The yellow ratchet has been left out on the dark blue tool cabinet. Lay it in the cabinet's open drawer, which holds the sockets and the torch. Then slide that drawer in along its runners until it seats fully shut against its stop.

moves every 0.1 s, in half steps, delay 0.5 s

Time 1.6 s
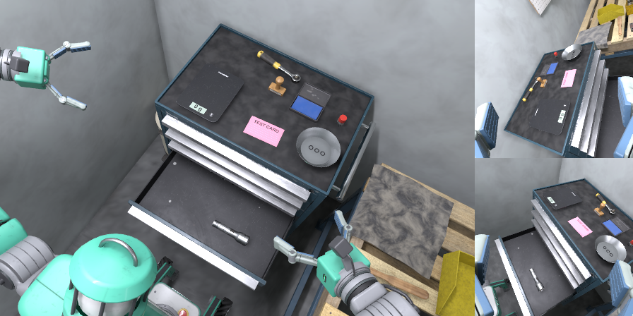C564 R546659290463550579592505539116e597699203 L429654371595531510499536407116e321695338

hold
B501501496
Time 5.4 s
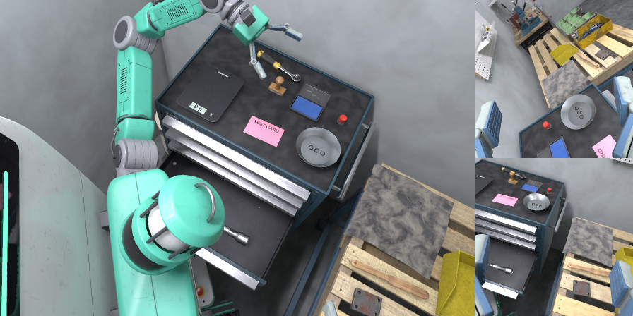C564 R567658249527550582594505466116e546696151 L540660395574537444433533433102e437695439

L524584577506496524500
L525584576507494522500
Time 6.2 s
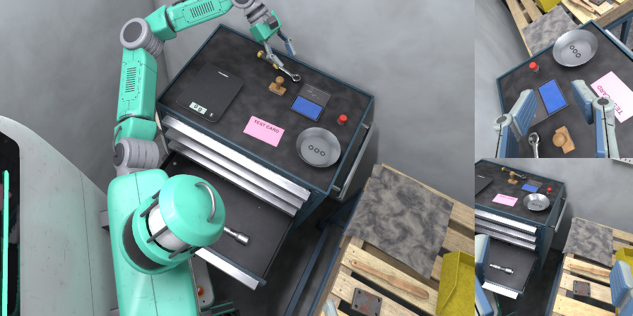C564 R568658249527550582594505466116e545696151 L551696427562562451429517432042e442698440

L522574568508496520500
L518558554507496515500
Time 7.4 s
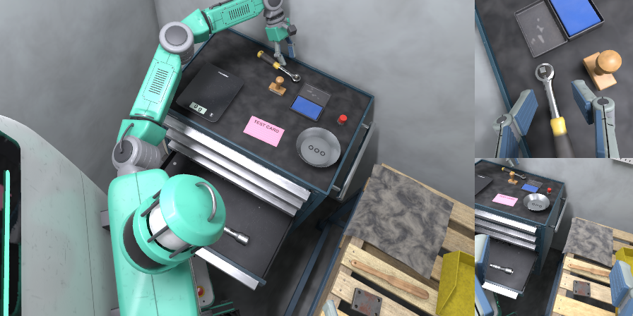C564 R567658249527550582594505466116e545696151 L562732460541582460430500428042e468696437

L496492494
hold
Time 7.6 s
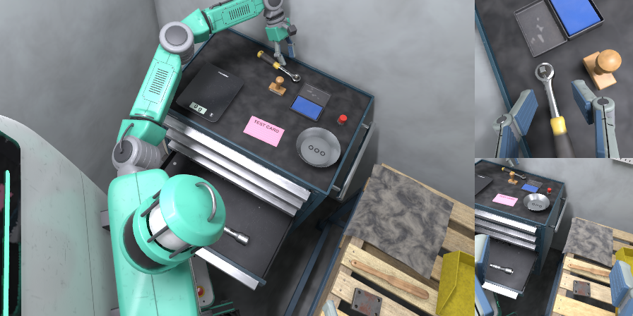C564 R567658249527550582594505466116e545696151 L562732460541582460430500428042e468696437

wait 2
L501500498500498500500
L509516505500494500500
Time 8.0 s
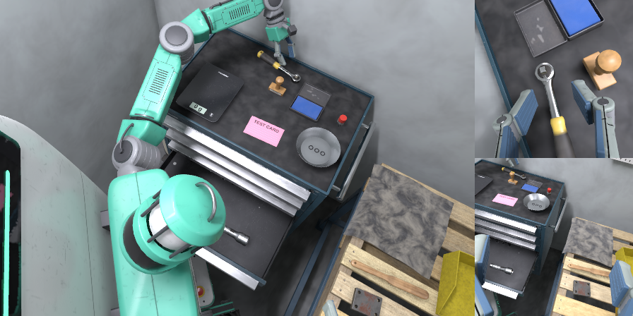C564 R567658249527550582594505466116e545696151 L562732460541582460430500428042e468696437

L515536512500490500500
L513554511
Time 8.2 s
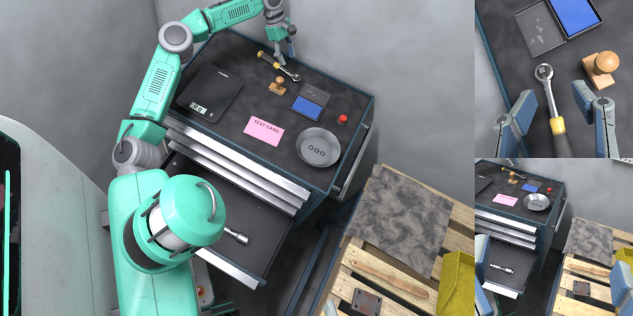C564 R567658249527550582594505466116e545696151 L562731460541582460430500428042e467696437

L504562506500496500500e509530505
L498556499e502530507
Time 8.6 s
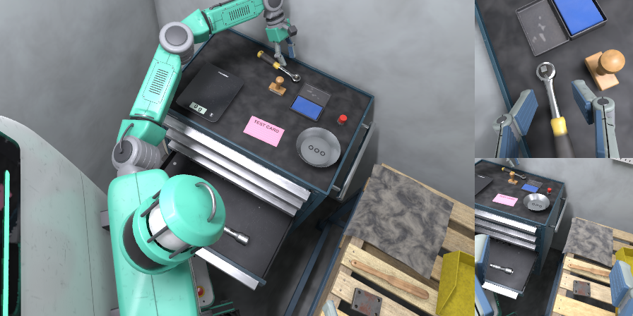C564 R567658249527550582594505466116e545696151 L563734461542582461432500427042e468696437

L500520496500500500460
L499508497500500500460
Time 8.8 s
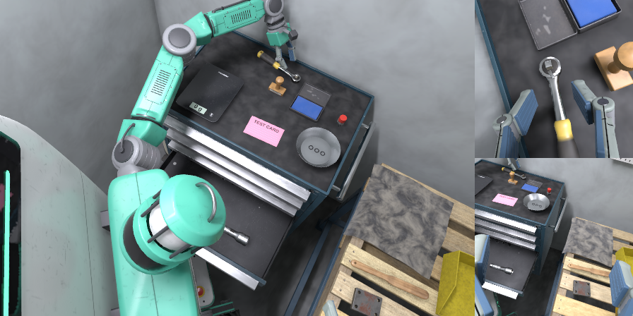C564 R568658249527550582594505466116e545696151 L564740462542582462434500425042e469698437

L497502497502500501460
L497496497503500499461
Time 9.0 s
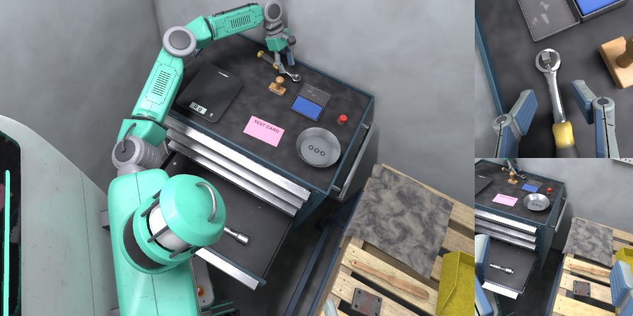C564 R567658250527550582594505466116e545696151 L564746463543582462434499425042e469701437

hold
L499496497500500500500
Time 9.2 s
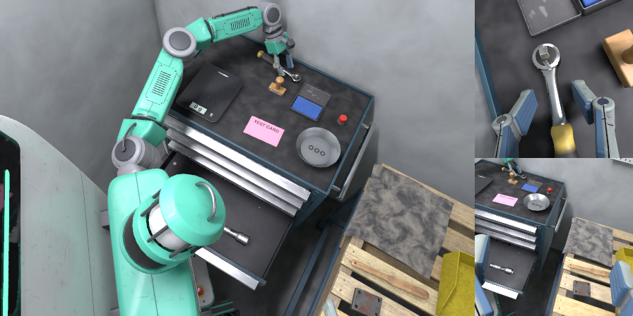C564 R567658250527550582594505466116e545696151 L564750463543582462434499425042e469703438

hold
hold
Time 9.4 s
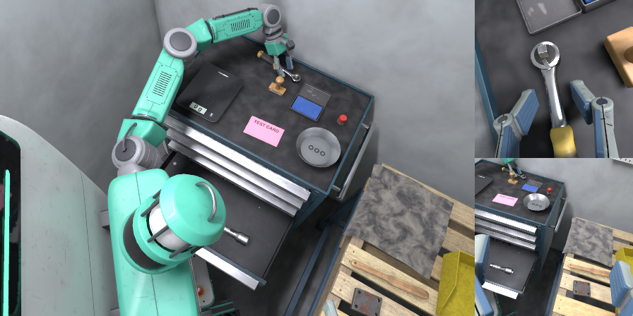C564 R567658249527550582594505466116e545696151 L564751463543582462434499425031e469703438

hold
L497472497
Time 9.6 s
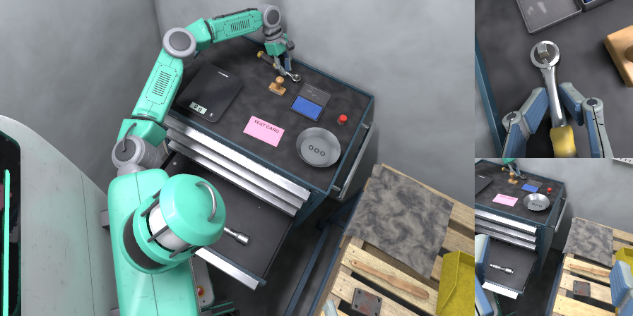C564 R567658250527550582594505466116e545696151 L564751462543582463434500425016e468703438

L497448497
L499416497
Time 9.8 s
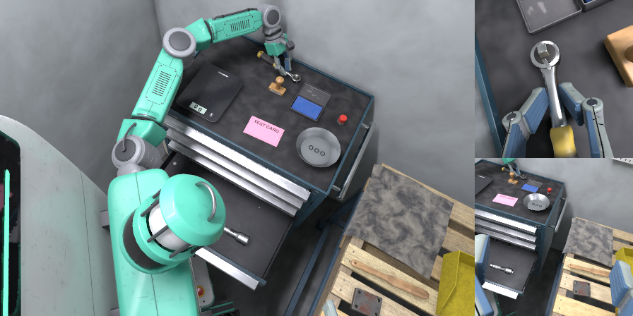C564 R567658249527550582594505466116e545696151 L564751463543582462434500425016e468703438

L498398495
L500388489
L500392478500498500500e511466487
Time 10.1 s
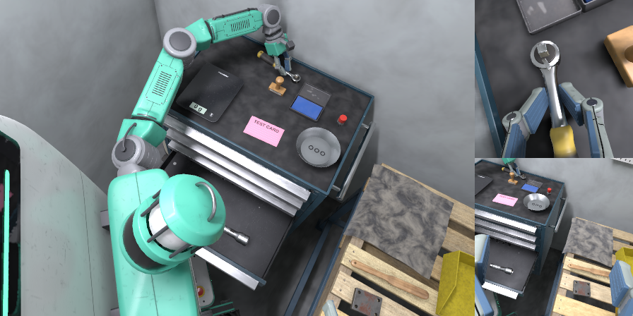C564 R567658249527550582594505466116e545696151 L564751463543582462434500425016e469703438

L499412451500496500500
L498434425500494500500
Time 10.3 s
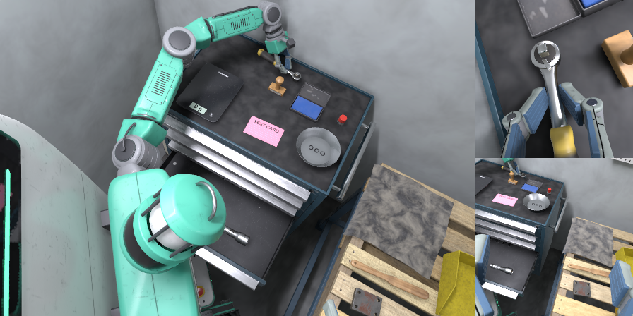C564 R568658250527550582594505466116e545696151 L564747463543582462434500425016e468702438

L498464403500492500500
L499484393498492499500
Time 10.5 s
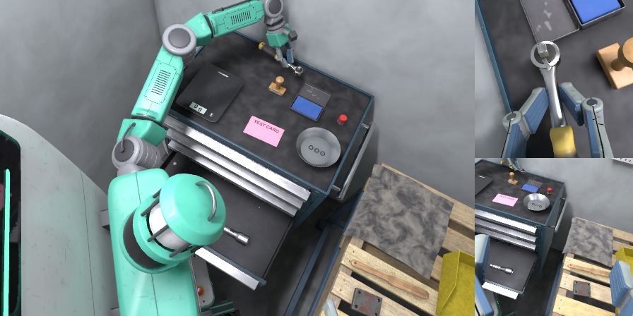C564 R567658250527550582594505466116e545696151 L564737463543582462434500425016e470698437

L499498389498492499500e465504508
L500500391498492499500
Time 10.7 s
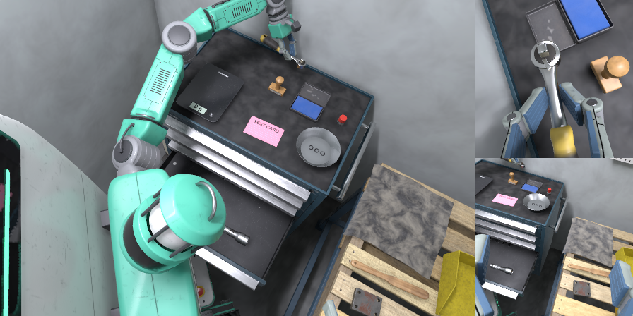C564 R568658249527550582594505466116e545696151 L565727461543582463434500424016e470694435

L499502393499492497500
L499500399499492497500
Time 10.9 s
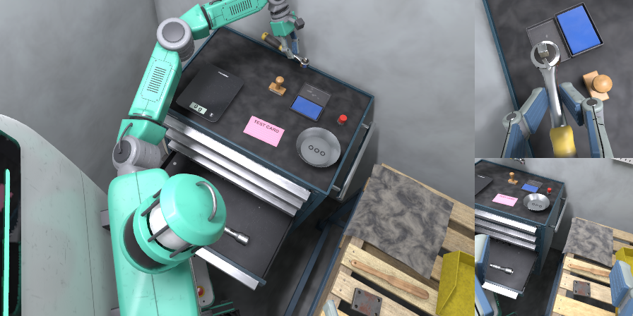C564 R568658250527550582594505466116e545696151 L565720454544583464436500423016e466691436

L497500418500494500500
L497498439500496500500
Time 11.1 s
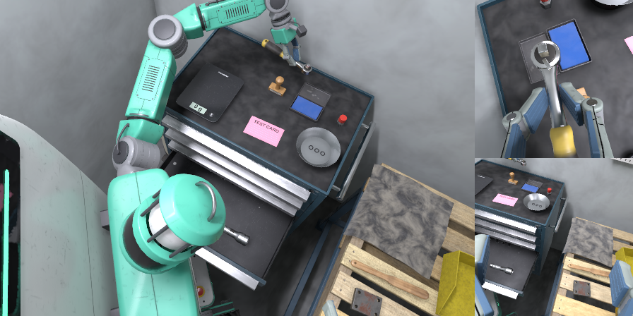C564 R567658249527550582594505466116e545696151 L565719444545583466439500421016e461690437

L499498468
L499496487
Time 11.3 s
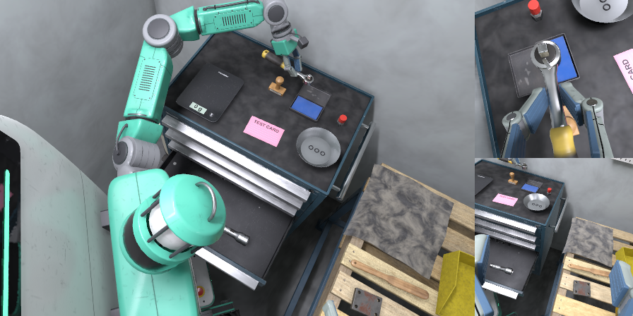C564 R568658249527550582594505466116e545696151 L565719433546582467441500419016e457691437

hold
hold
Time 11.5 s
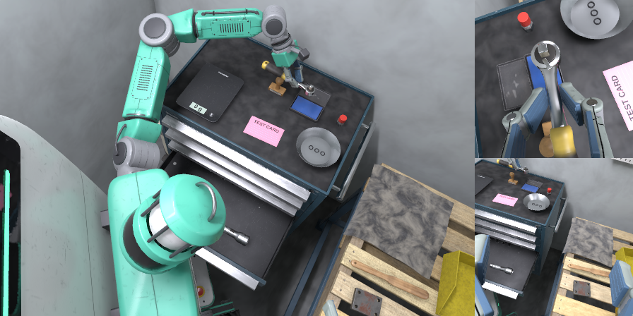C564 R567658249527550582594505466116e545696151 L565720422548582468444501417016e455690438

hold
B496496507
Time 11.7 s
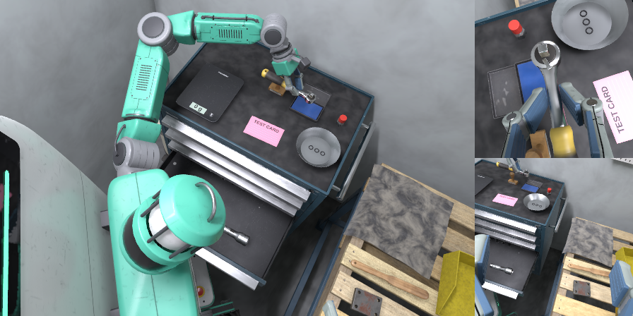C564 R568658249527550582594505466116e545696151 L565720416548582469445501416016e455689437

B488490521
B479481537
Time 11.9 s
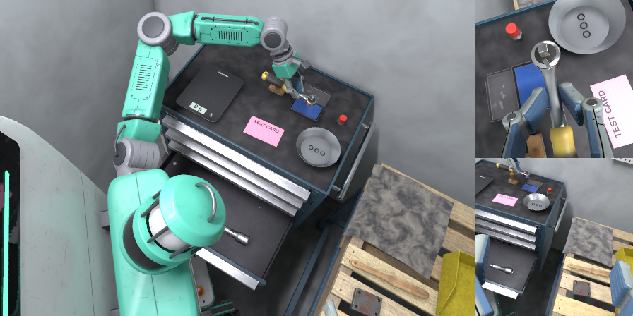C564 R568658249527550582594505466116e545696151 L565720414548582469445500416016e455689437

L493488491 B471474550
B465467561
B460463570
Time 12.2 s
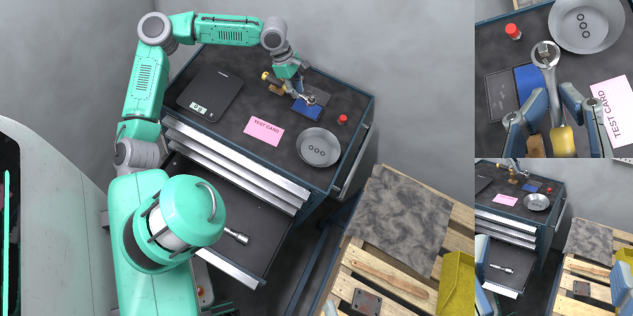C564 R568658249527550582594505466116e545696151 L565720414548582469445500416016e455689437

B458460576
B457459578
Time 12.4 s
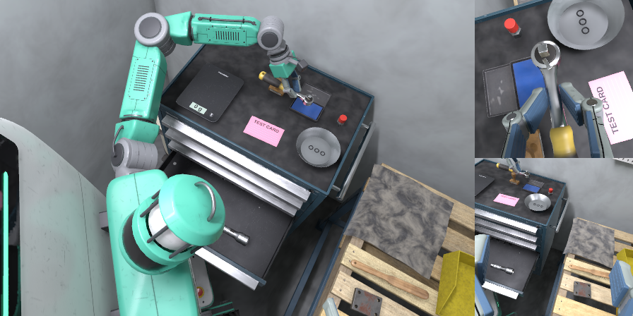C564 R568658251525550583595506468116e547696151 L561721416548582470447500415016e450689435

B458460576
B461464570
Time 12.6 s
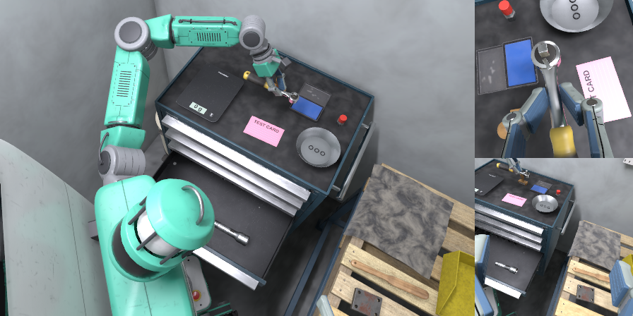C564 R564658253519550584597505475116e551696151 L547721417551582473453500412016e435689428

B466468562
B472474551
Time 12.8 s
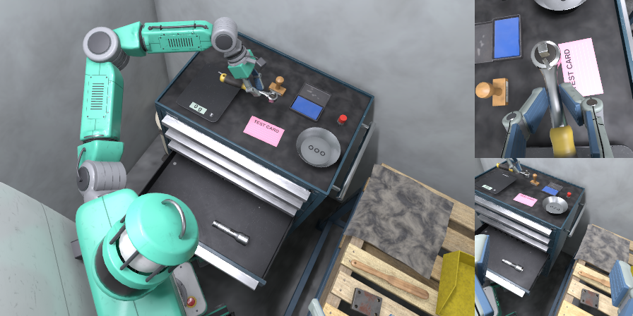C564 R561658253511550586599505484116e557696151 L528720414553582478462500408016e416688416

B479482537
B488490522
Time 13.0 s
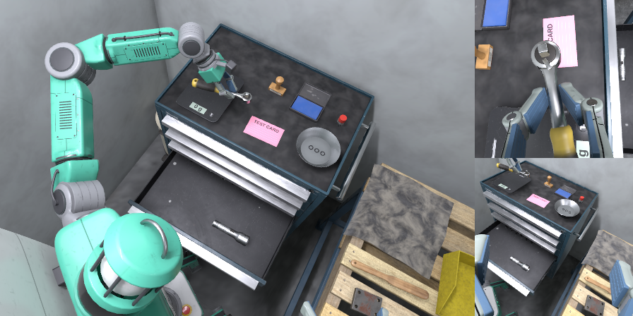C564 R557658254502550587600505495116e565696152 L506720411555582485472501404016e394688400

hold
hold
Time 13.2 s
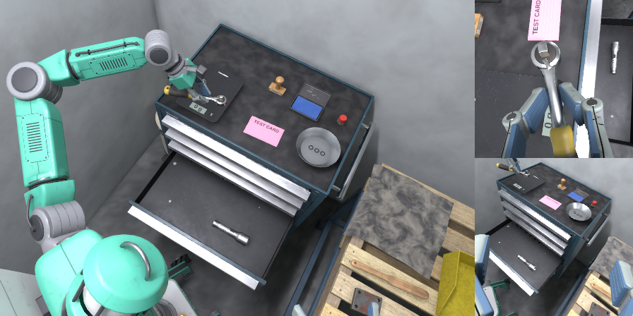C564 R553658254493550586600505505116e571696155 L486720405557582490482501402016e376689383

hold
hold
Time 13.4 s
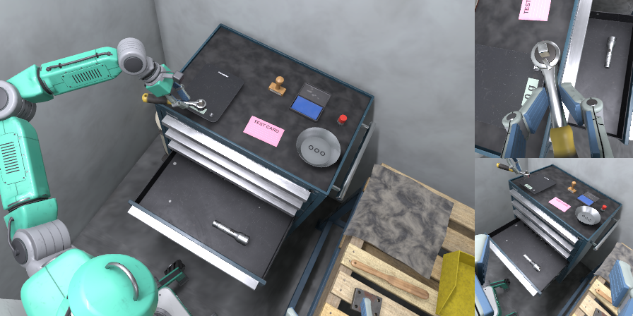C564 R550658254486550586599505513116e576696157 L472720400557582495490501400016e364689370

hold
hold
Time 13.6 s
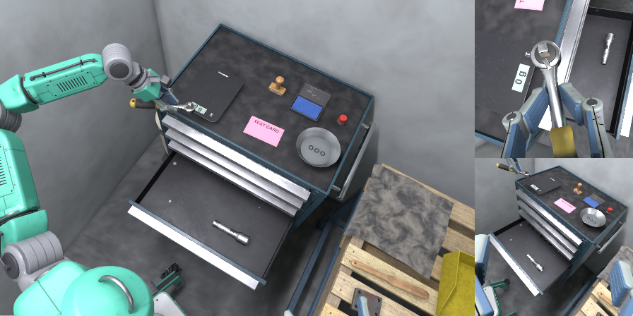C564 R549658254483549585598506517116e578696159 L466719397557582497494501400016e358689363

hold
hold
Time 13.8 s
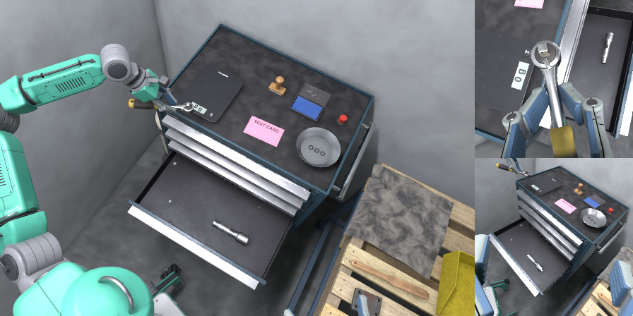C564 R550659255483550585598506517116e579696159 L465720397557582497494501400016e358689363

hold
L509508480500498500500
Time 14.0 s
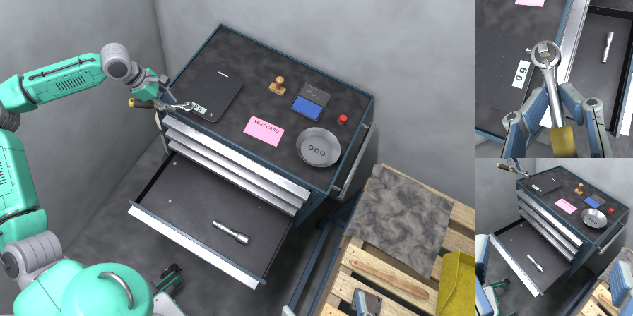C564 R549658256483550585598505517116e578696159 L465720398557582497494500400016e358689363

L520524462500496500500
L534540441500494500500
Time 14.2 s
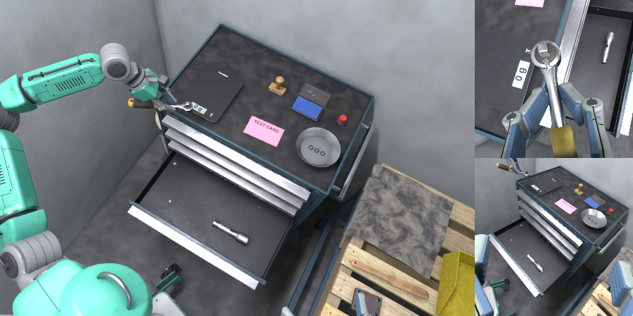C564 R549658255483550585598505517116e578696159 L465720398557582497494500400016e358689363

L540548430500494500500
L539548431500494500500
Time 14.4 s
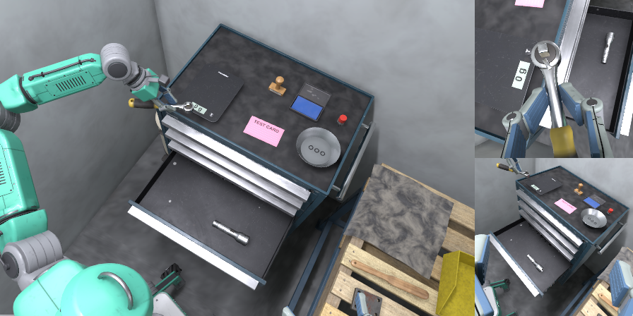C564 R549658255483550585598505517116e579696159 L465720398557582497494500400016e358689363

L534540441500494500500
L530536446e534436485
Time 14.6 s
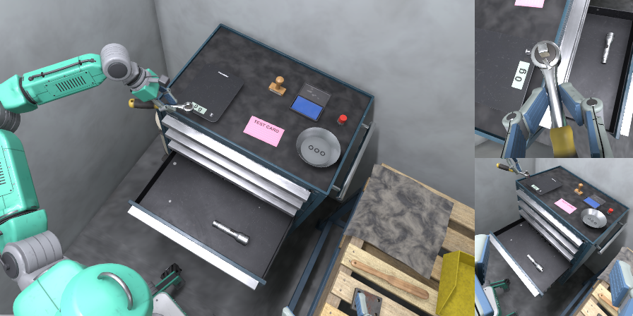C564 R549658255483550585598505517116e579696159 L466721397557582497494500400016e358689363

L532546442500494500500e560378460
L534554441502492499500e589354441
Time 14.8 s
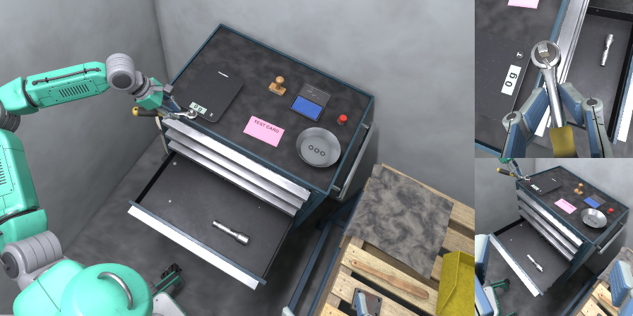C564 R549658255483550585598505517116e579696159 L469725391557582498496500400016e359688363

L532568439500490500500e616372440
L531578443500490500500e636402444
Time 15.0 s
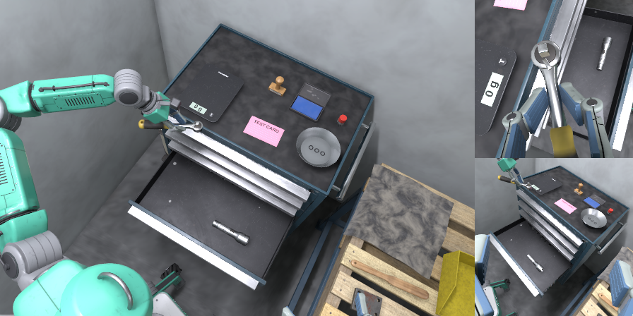C564 R549658255483550585598505517116e578696159 L473731384557582499499500400016e360687363

L529588450500490500500e648434452
L524594457500490500500
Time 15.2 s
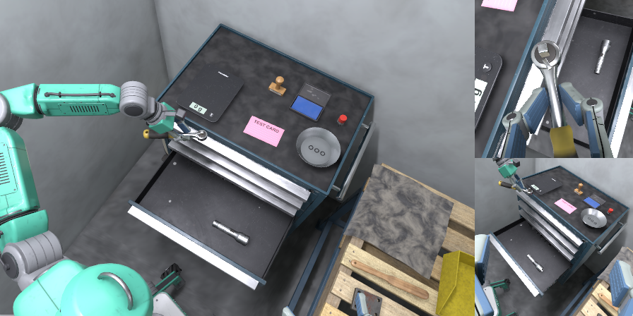C564 R549658256483550585598505517116e578696159 L477736379557582500500500400016e363683362

L516600466500490500500
L511604473500490500500e624528496
